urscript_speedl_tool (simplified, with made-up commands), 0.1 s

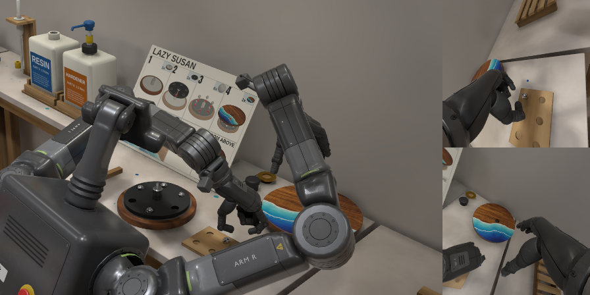R 200 646 1248, 0 100 0, 73 0 69, 96, tips 15 -12 123, 21 106 124, 4 106 125, -13 107 122, -28 104 102. L 105 838 1247, 0 100 1, -100 0 3, 17, tips 17 -24 106, 17 -70 108, 6 -44 74, -10 -40 66, -22 -40 59. Camera 890, 3 45 89, 100 -7 0

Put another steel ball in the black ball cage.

right: speedl(in_tool([0.004, 0.001, 0.000, 0.00, 0.00, 0.00]), a=5)
right: rq_move(0)
right: set_thumb([0.000, 0.000, 0.000])
right: set_index([0.000, 0.000, 0.000])
right: set_middle([0.000, 0.000, 0.000])
right: set_ring([0.000, 0.000, 0.000])
right: set_little([0.000, 0.000, 0.000])
left: speedl(in_tool([0.003, -0.010, 0.088, 0.00, 0.00, 0.00]), a=5)
left: rq_move(210)
left: set_thumb([0.000, 0.000, 0.000])
left: set_index([0.000, 0.000, 0.000])
left: set_middle([0.000, 0.000, 0.000])
left: set_ring([0.000, 0.000, 0.000])
left: set_little([0.000, 0.000, 0.000])
